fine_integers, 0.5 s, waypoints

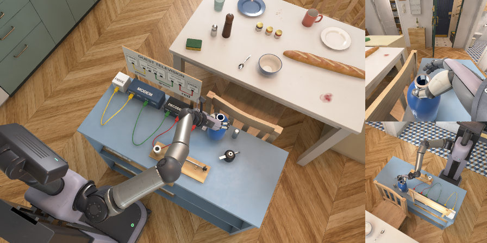R 654 -399 175, 74 -21 -64, -27 -96 0, 52, tips 13 7 104, 20 71 105, 5 72 105, -9 34 55. Base. Camera 62 -481 1352, 38 18 -91, 46 -89 1
65365,-39942,17544,27234,-3662,12659,5186,1269,697,10447,2024,7121,10549,522,7163,10481,-868,3412,5537,0,0,0

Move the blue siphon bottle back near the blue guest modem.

64775,-39154,17446,27268,-3526,12685,5268,1280,629,10462,1983,7093,10521,541,7215,10480,-868,3409,5513,32,118,10
